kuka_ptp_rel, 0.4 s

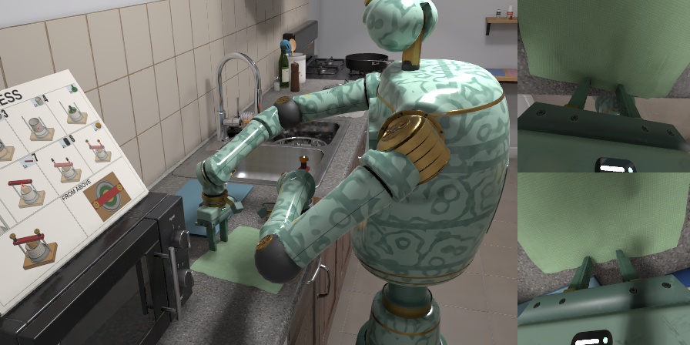R joints 81 3 -105 61 111 -83 -78, 508 -13 16, 0 0 -100, 31 95 0, 44. L joints 54 24 -86 120 92 -118 116, 285 52 17, 1 -1 -100, -29 -96 0, 46. Torso joints 430. Base. Camera 128 1126 726, 20 -90 -39, -98 -21 -4

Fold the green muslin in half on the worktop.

R: PTP_REL {A1 -0.91, A2 -0.42, A3 0.01, A4 -1.15, A5 -0.63, A6 0.52, A7 -0.72}
L: PTP_REL {A1 -0.59, A2 -0.18, A3 -0.14, A4 -0.97, A5 -0.90, A6 0.44, A7 -0.85}
